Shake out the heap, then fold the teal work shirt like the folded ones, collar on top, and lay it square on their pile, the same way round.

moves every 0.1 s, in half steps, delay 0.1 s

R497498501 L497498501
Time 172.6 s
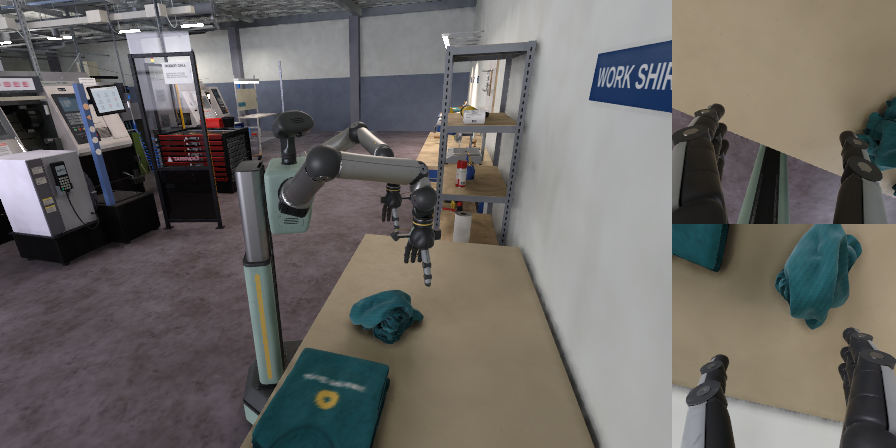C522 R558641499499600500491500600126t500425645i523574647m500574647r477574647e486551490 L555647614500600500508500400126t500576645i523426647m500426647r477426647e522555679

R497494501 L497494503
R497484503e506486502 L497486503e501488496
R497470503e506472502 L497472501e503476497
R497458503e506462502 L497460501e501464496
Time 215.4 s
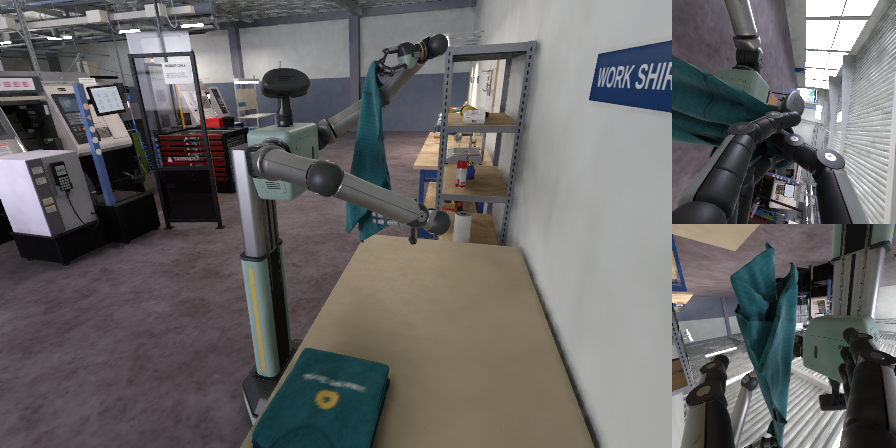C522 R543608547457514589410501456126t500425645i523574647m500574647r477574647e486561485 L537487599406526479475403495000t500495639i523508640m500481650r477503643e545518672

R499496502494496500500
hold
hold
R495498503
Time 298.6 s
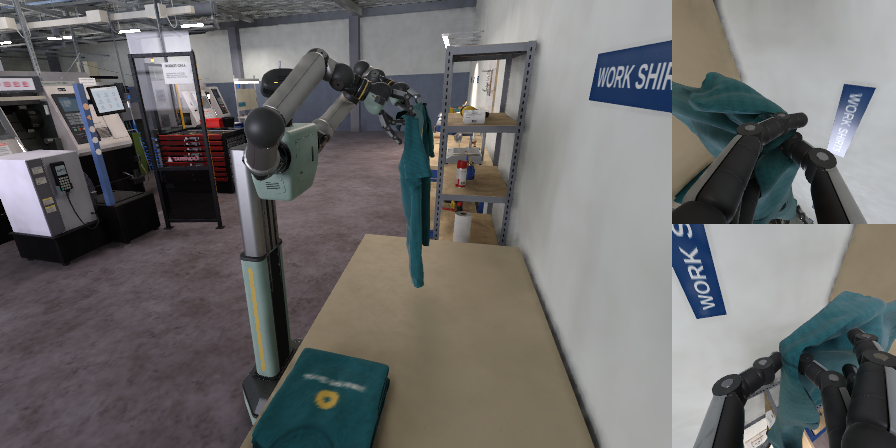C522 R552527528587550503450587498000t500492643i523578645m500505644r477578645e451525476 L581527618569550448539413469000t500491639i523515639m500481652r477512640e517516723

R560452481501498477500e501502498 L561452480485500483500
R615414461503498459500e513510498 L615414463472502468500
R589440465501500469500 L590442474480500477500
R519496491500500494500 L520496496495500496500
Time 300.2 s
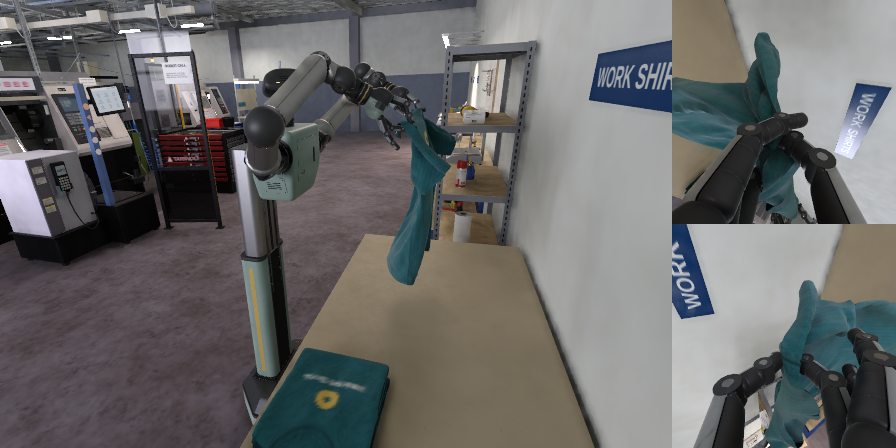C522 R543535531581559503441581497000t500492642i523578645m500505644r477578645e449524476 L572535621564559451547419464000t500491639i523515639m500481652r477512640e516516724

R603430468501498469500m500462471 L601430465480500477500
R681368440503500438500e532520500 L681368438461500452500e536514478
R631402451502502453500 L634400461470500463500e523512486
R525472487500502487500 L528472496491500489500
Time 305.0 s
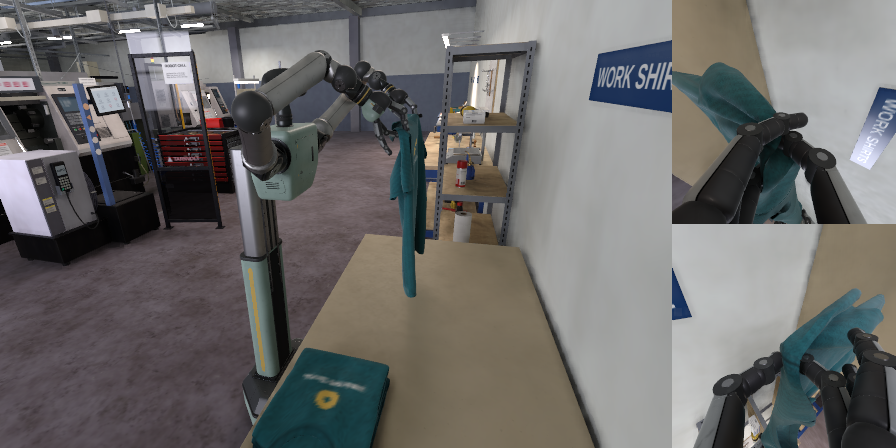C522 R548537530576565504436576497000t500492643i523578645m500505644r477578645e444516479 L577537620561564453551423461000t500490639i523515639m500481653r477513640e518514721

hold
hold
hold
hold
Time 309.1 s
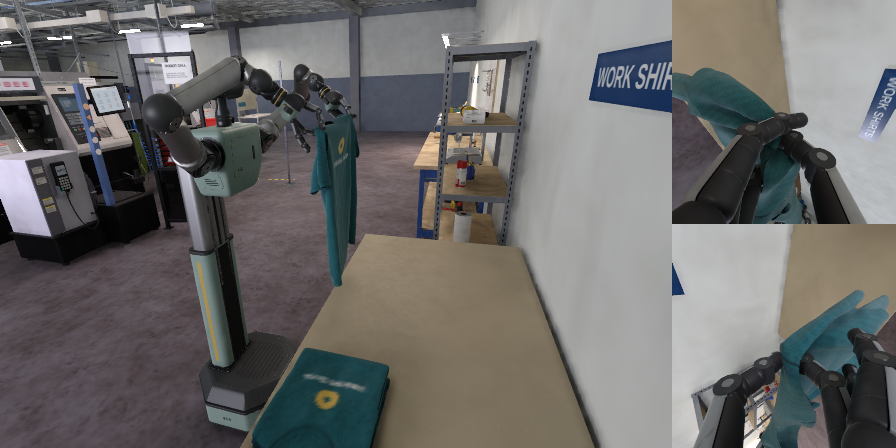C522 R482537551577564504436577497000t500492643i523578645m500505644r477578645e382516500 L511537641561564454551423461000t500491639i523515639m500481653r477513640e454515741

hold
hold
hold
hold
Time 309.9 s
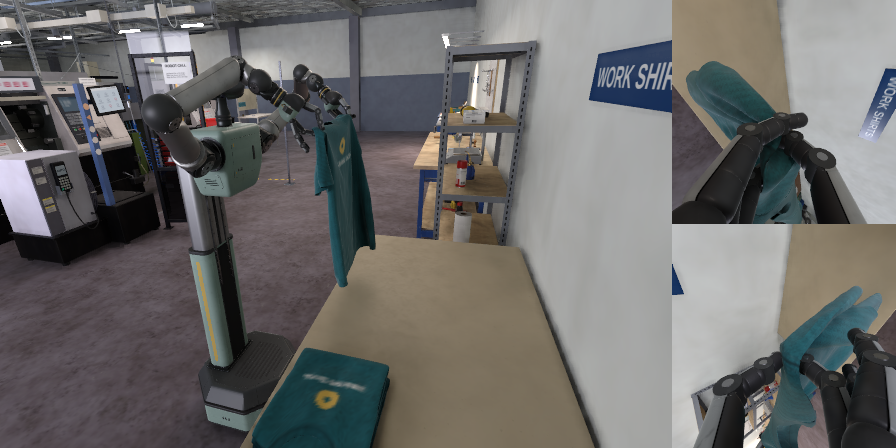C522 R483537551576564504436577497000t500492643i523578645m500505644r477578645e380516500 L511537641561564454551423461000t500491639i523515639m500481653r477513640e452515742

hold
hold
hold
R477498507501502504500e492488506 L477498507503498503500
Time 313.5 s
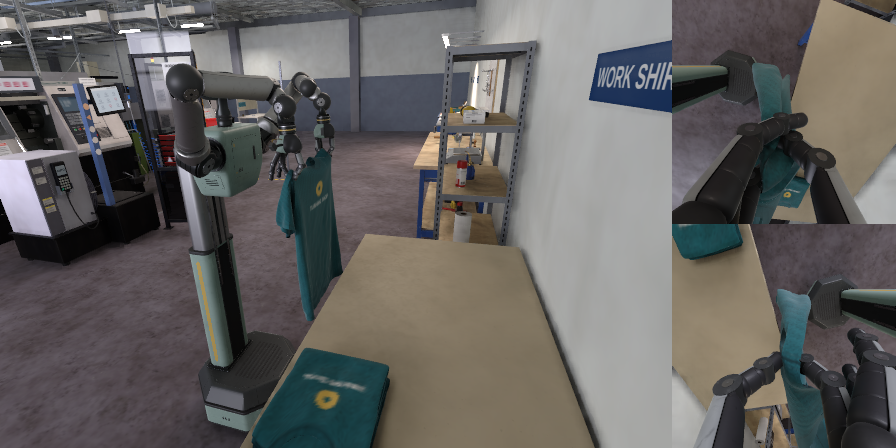C522 R456577559503600498411503546000t500492643i523578645m500505644r477578645e391497519 L485577648504600500599496487000t500490639i523515639m500481653r477513640e455498718

R497522501e502526501 L496522501e501526496
R497532501e501536503 L497532501e501536496
R497542501e503542499 L499540502e503542497
R497550501e506546495 L497550501e507546498
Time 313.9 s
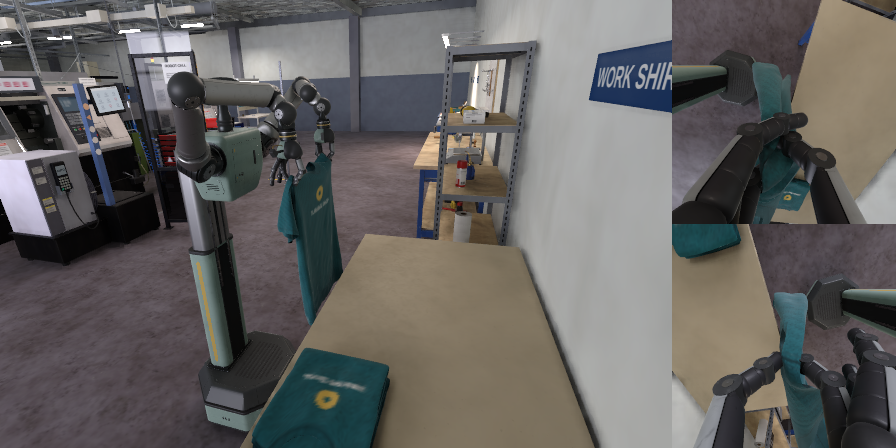C522 R456584559503600498411503546000t500492643i523578645m500505644r477578645e391502519 L485583648504600500599496487000t500490638i523515639m500480653r477513640e455503718

R497548501e505546497 L497550501e507546498
R497542501e503544499 L497542501e503544497
R496536501e500540500 L497536501e501540496
R496538501e500540500 L496538501e501540496
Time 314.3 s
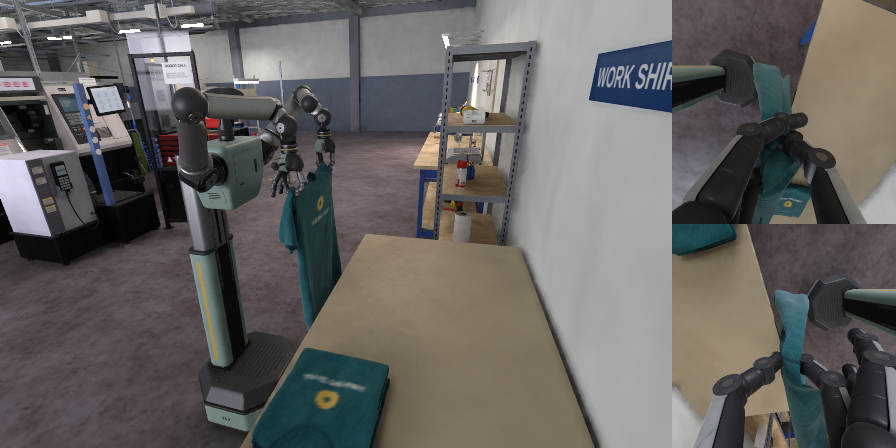C522 R456594559503600498411503546000t500492643i523578645m500505644r477578645e392512518 L485594648504600500599496487000t500491639i523515639m500481653r477513640e456513719

R496540499e502542501 L496540501e503542497
R498538499e502540501 L497538501e501540496
R499538502e502540501 L499538502e501540496
R497538501e502542501 L497538501e501540496
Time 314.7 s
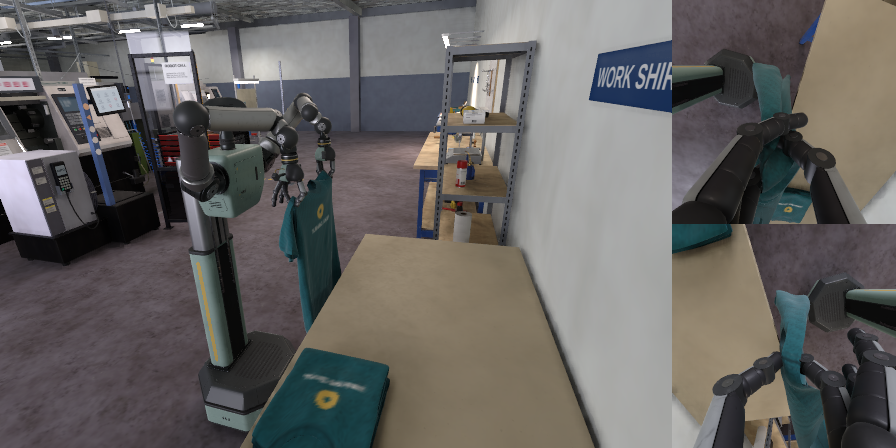C522 R456603559503600498411503546000t500492643i523578645m500505644r477578645e391521518 L485603648504600500599496487000t500490639i523515639m500481653r477513640e456522719

R497538501e502542501 L497540501e503542497
R497538501e502540501 L497538501e503540497
R497538501e502540501 L497538501e503540497
R497540501e502542501 L498538499e501540496
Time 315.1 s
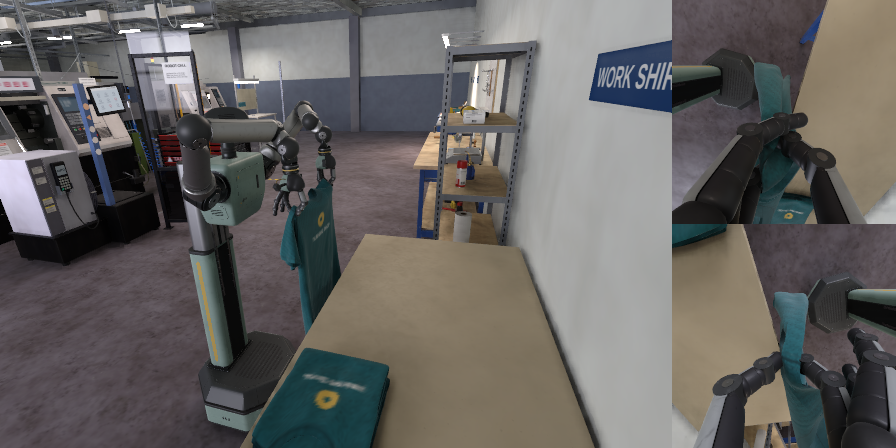C522 R456612559503600498411503546000t500492643i523578645m500505644r477578645e391530518 L485612648504600500599496487000t500489638i523515639m500480653r477513640e456531719

R497540501e502542501 L498538499e501542496
R498540499e502542501 L497540501e503542497
R498534499e500540500 L497536501e501540498
R497528501e497538503 L497528501e497536497
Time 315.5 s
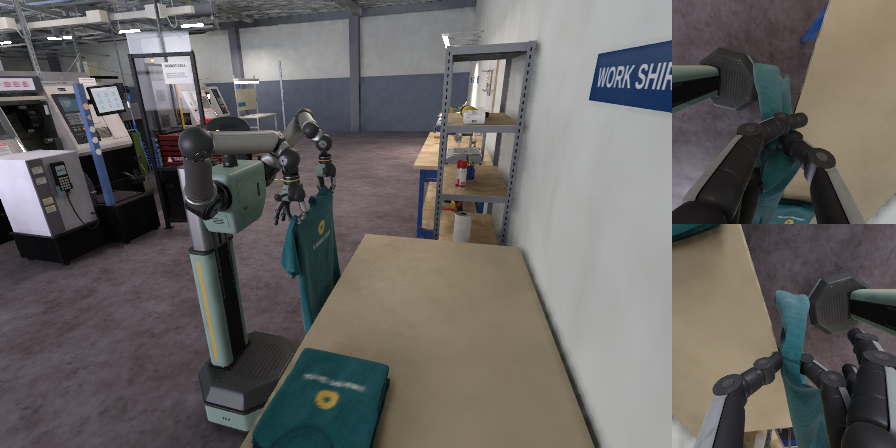C522 R456621559503600498411503546000t500492643i523578645m500505644r477578645e391539518 L485621648504600500599496487000t500491639i523515639m500481653r477513640e456541719

R497516501e497524503 L497516501e497524497
hold
hold
hold
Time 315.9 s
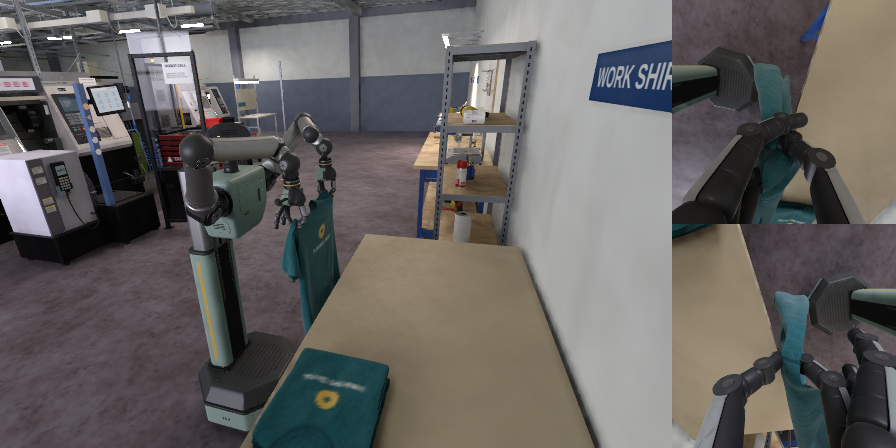C522 R456624559503600498411504546000t500492643i523578645m500505644r477578645e391545519 L485624648504600500599496487000t500490639i523515639m500481653r477513640e455546718

hold
hold
hold
hold
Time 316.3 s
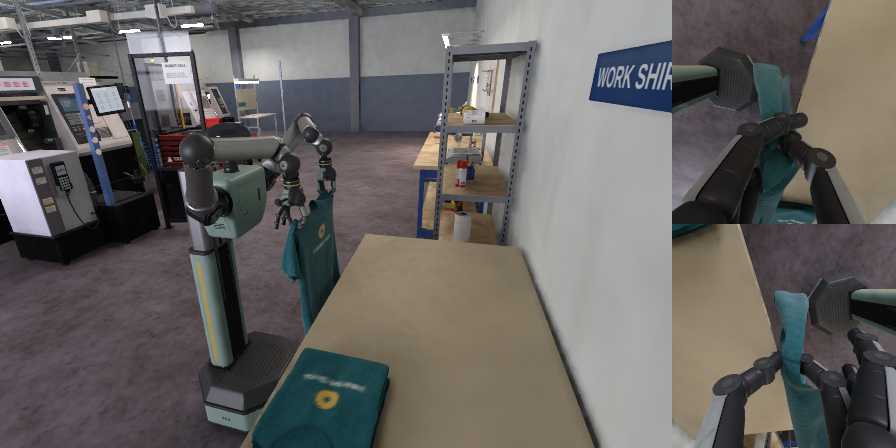C522 R456625559503600498411504546000t500492643i523578645m500505644r477578645e391545519 L485625648504600500599496487000t500490638i523515639m500481653r477513640e455546718

hold
hold
hold
hold
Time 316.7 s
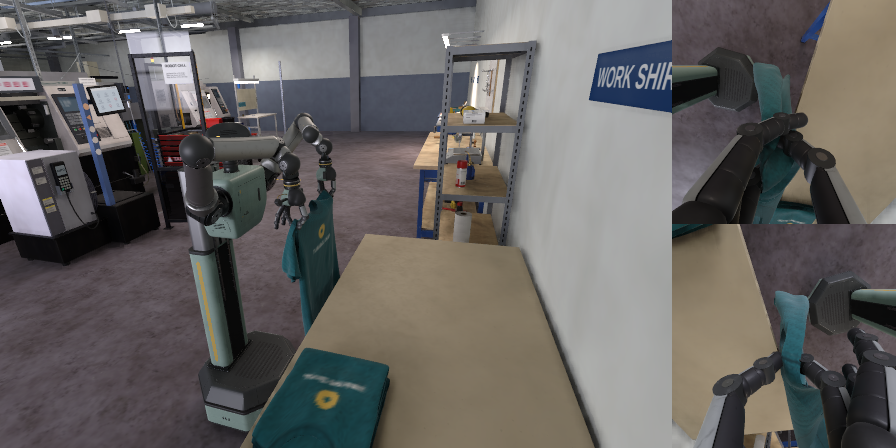C522 R456625559503600498411504546000t500492643i523578645m500505644r477578645e391545519 L485625648504600500599496487000t500490639i523515639m500481653r477513640e455546718

hold
hold
hold
hold
R505512497503498505500 L505512497501502504500
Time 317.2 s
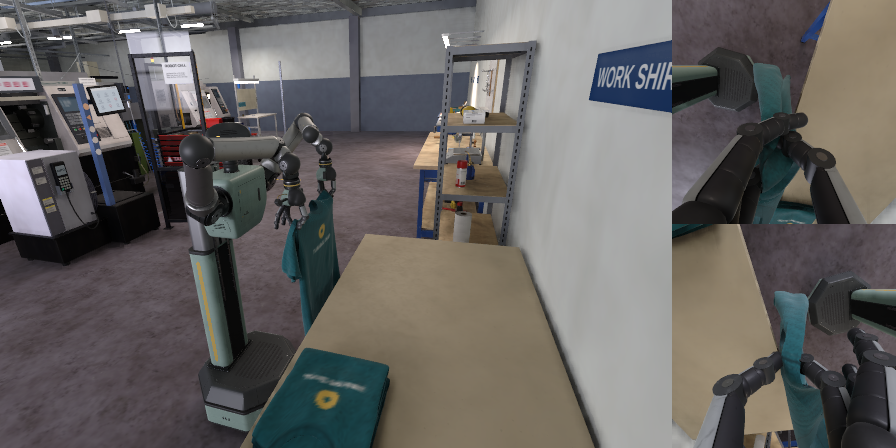C522 R456625559503600498411504546000t500492643i523578645m500505644r477578645e391545519 L485625648504600500599496487000t500489638i523515639m500480653r477513640e455546718

R514528494504498508500 L514528496501504509500
R526546490507496513500 L526546491503506516500
R533558488507494517500 L535558488505506518500
R535562488507492519500 L535562488505506518500
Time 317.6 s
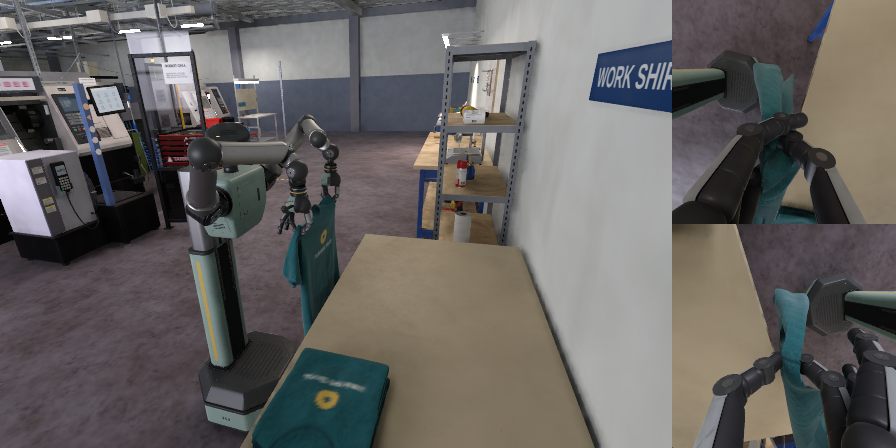C522 R460632557495600502410495544000t500492643i523578645m500505644r477578645e397547519 L489632647495600502598506483000t500491639i523515639m500481653r477513640e460548714

R535562488507492517500 L533562489505508518500
R533562489509492518500e568528524 L532562491504508520500
R533562489509494518500 L533562489504508520500
R535562488507494517500 L535562490505508518500e537532430
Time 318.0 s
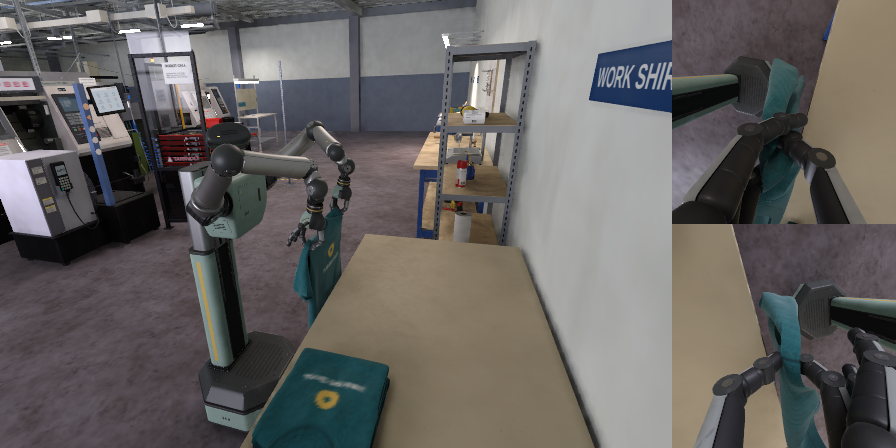C522 R468646555480598507410479538000t500492643i523578645m500505644r477578645e411553522 L497646644479598506595522478000t500490639i523515639m500481653r477513640e470554703

R534562486507492517500 L535562488503506518500e532534424
R533562488507492517500 L533562488503506518500e532544418
R533560489507492517500 L531560489505508518500
R528548492506494514500 L526548491504506514500
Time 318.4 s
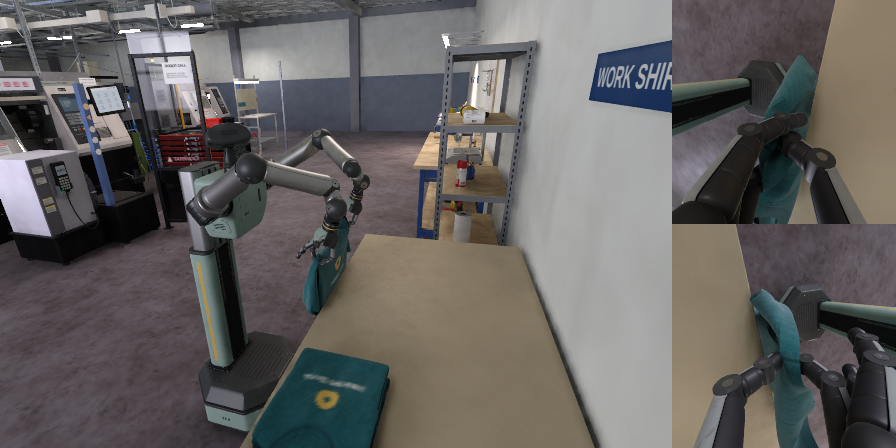C522 R477662552464593512412462530000t500492643i523578645m500505644r477578645e431564533 L506662642464592511589538473000t500489638i523515639m500480653r477513640e479565682

R518534495503496509500 L518534495501504509500
R504514499 L507516498501502504500
R497502501500500500500
hold
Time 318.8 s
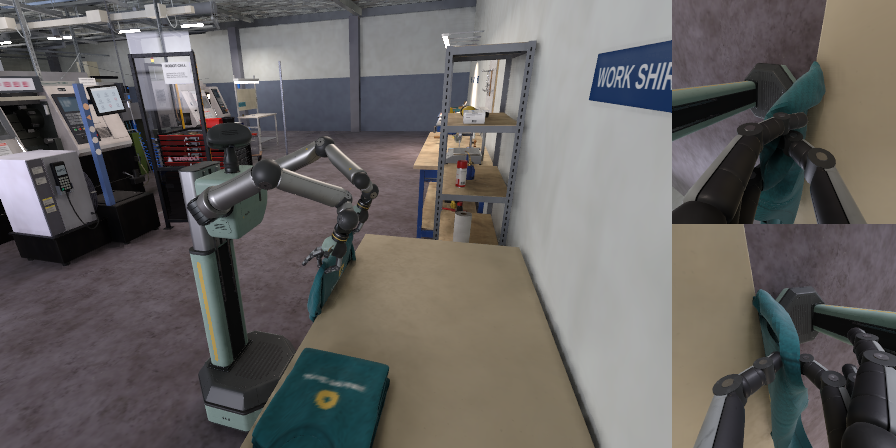C522 R480667551460591513414458528000t500492643i523578645m500505644r477578645e436568538 L509667641459590513586543472000t500490639i523515639m500481653r477514640e481569676

hold
hold
hold
R496498501 L495498503
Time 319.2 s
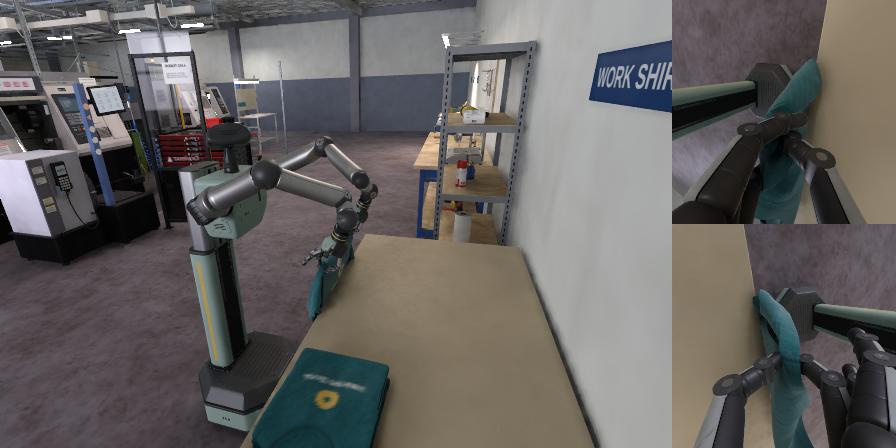C522 R480667551460591513414458528000t500492643i523578645m500505644r477578645e437569538 L509667641460591513586542472000t500490638i523515639m500481653r477514640e481570675

R493498502 L492498504
hold
R496498501
hold
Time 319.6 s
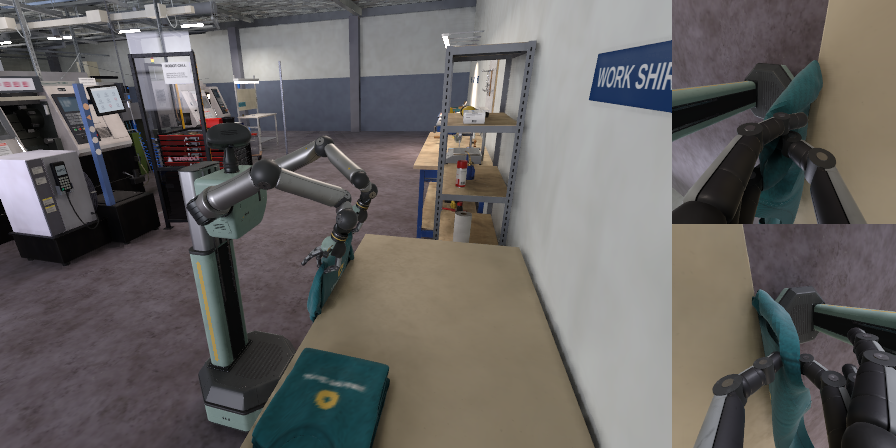C522 R479667551460591513414458528000t500492643i523578645m500505644r477578645e436568538 L508667641460591513586542472000t500490638i523515639m500481653r477514640e481569676

hold
hold
B501500500
B505500500
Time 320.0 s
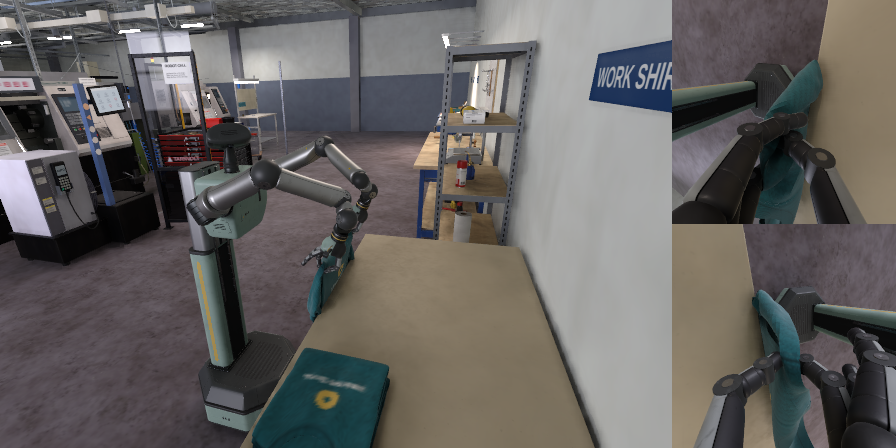C522 R479667551460591513414458528000t500492643i523578645m500505644r477578645e436568538 L508667641460591513586542472000t500490639i523515639m500481653r477514640e481569676

B510500500
B515500500
B520500500
B524500500
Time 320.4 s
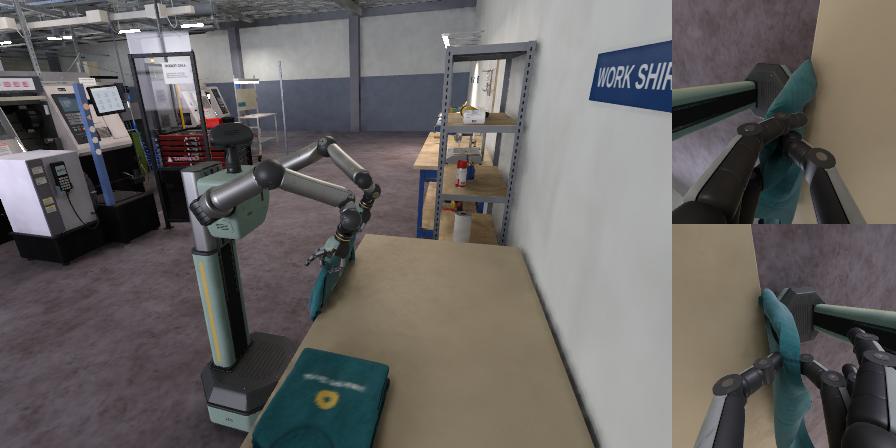C522 R485667549460591513414458528000t500492643i523578645m500505644r477578645e442569536 L514667639460591513586542472000t500489638i523515639m500480653r477514640e487570674

B528500500
B532500500
B537501500
B540501500
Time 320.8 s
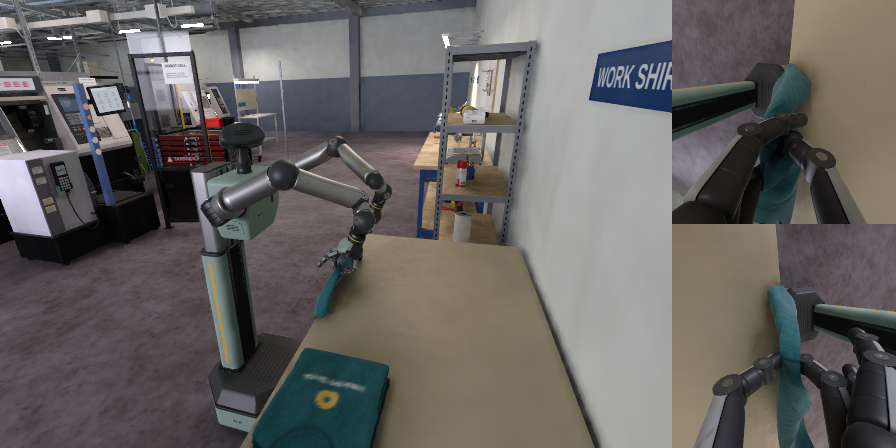C522 R498667545460591513414458528000t500492643i523578645m500505644r477578645e456568532 L527667635460591513586542472000t500490638i523515639m500481653r477513640e500570670

B544500500
B547500500
L498498499 B549500500
B550500500
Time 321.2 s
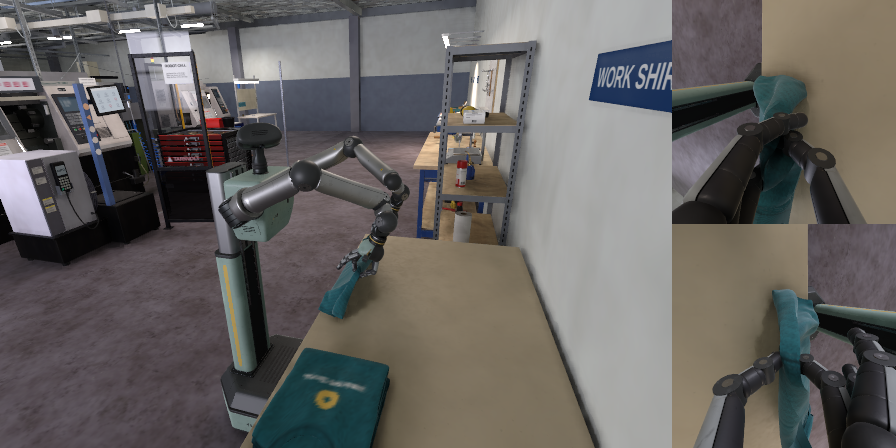C522 R518667539460591513414458528000t500492643i523578645m500505644r477578645e475569526 L547667629460591513586542472000t500490639i523515639m500481653r477513640e519570664

B552501500
B554501500
B554500500
B553500501
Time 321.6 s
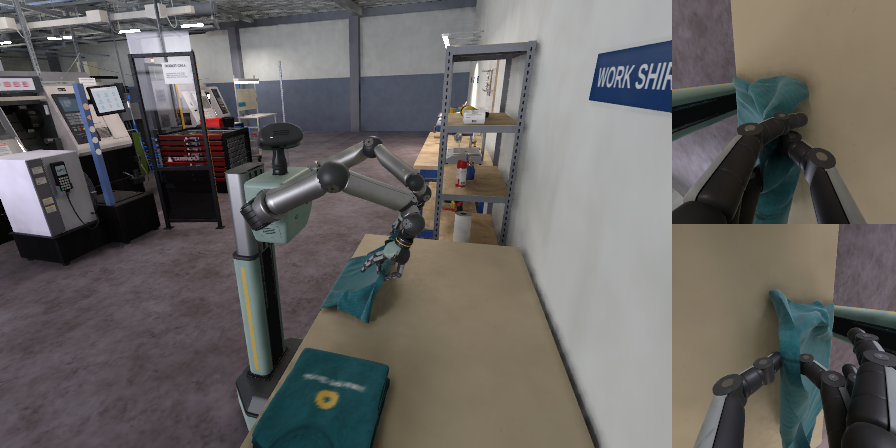C522 R538667533460591513414458528000t500492643i523578645m500505644r477578645e492568521 L566667623460591513586542472000t500489638i523515639m500480653r477513640e536569659

B555501501
B554501500
B552500500
B550500500
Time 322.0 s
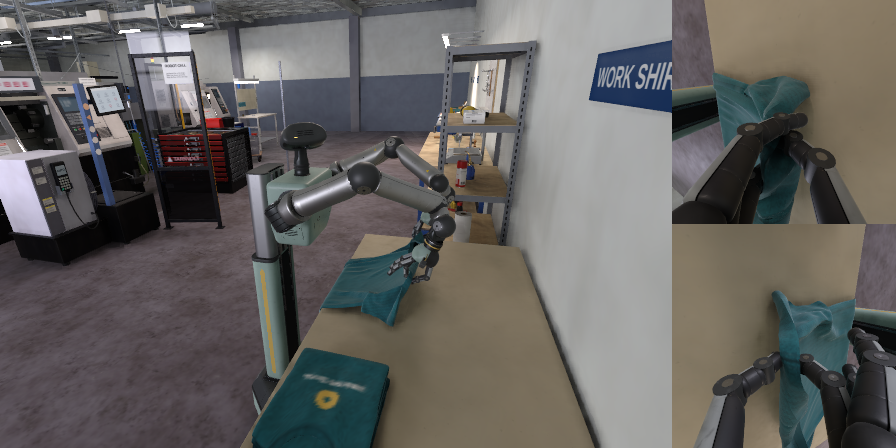C522 R561667526460591513414458528000t500492643i523578645m500505644r477578645e515568514 L589667616460591513586542472000t500490638i523515639m500481653r477513640e559569652

B549500500
B547500500
B544500500
B540501500
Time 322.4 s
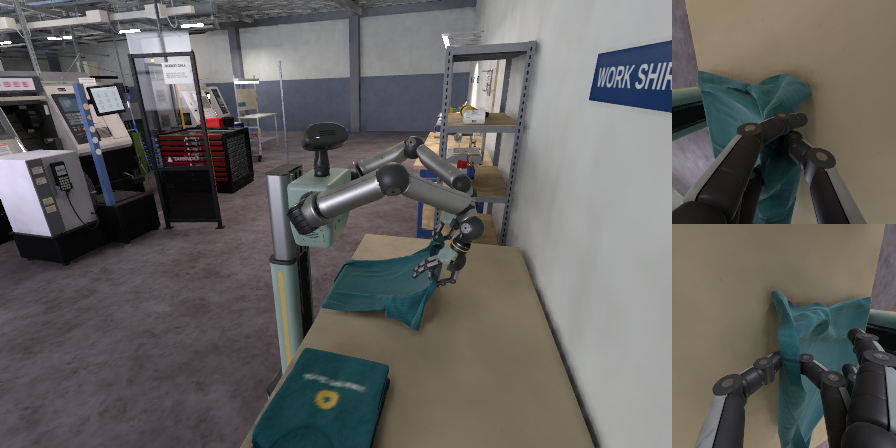C522 R581667520460591513414458528000t500492643i523578645m500505644r477578645e535568507 L609667610460591513586542472000t500490639i523515639m500481653r477513640e580569646

B537501500
B533500500
B528500500
B525500500
